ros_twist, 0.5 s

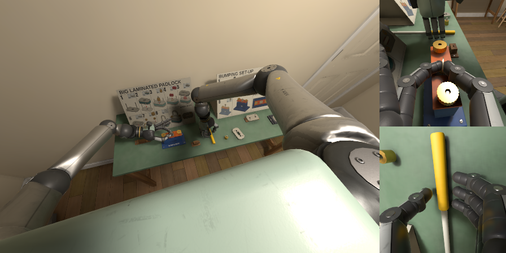R 465 -258 874, -15 -27 -95, 5 96 -28, 30, tips 0 -25 144, 23 23 146, 0 23 146, -23 21 145. L 484 -5 953, -17 -94 -30, -98 19 -3, 0, tips 0 8 144, 23 -87 141, 0 -6 146, -23 -86 142. Base. Head -16 58. Camera 121 -20 1599, 50 -15 -85, -28 -96 0

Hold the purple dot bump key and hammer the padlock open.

right_twist: {linear: {x: -0.001, y: -0.001, z: 0.017}, angular: {x: 0.00, y: 0.00, z: 0.00}}
right_gripper: {position: 0.032}
right_thumb: {thumb_x: 0.000, thumb_y: 0.002, thumb_z: 0.001}
right_index: {index_x: 0.000, index_y: 0.000, index_z: 0.002}
right_middle: {middle_x: 0.000, middle_y: 0.000, middle_z: 0.000}
right_ring: {ring_x: 0.000, ring_y: 0.007, ring_z: 0.003}
left_twist: {linear: {x: 0.000, y: 0.000, z: 0.000}, angular: {x: 0.00, y: 0.00, z: 0.00}}
left_gripper: {position: 0.000}
left_thumb: {thumb_x: 0.000, thumb_y: 0.000, thumb_z: 0.000}
left_index: {index_x: 0.000, index_y: 0.000, index_z: 0.000}
left_middle: {middle_x: 0.000, middle_y: 0.000, middle_z: 0.000}
left_ring: {ring_x: 0.000, ring_y: 0.000, ring_z: 0.000}
cmd_vel: {linear: {x: 0.000, y: 0.000}, angular: {z: 0.000}}
head: {pan: 0.00, tilt: 0.00}
